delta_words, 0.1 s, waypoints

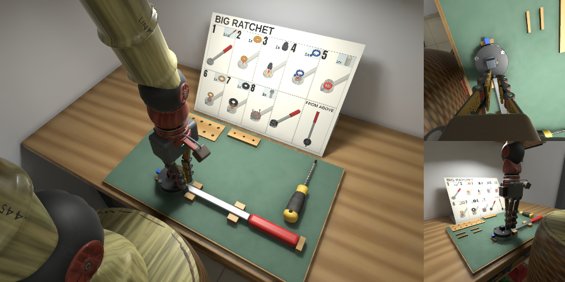R -102 588 398, 0 100 0, 66 0 75, 14. Camera 654, -4 75 66, 100 6 0

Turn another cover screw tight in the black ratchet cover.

R right 2 down 2 away 4 ccw 41 open 1
